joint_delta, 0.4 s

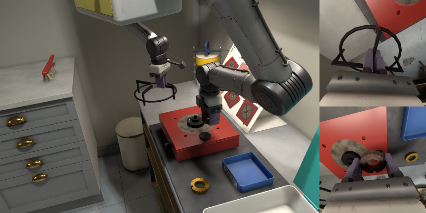R joints 24 25 -85 103 26 -81 100, 253 -55 916, 0 0 -100, -33 -95 0, 60. L joints 35 54 -98 121 31 -67 19, 231 232 960, 0 0 -100, -90 -44 0, 6. Torso joints 629. Base. Camera -327 -699 1460, 43 76 -49, 83 -54 -10

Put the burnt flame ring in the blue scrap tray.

R491640506555515575461490 L501499500501502496500494 B500500500
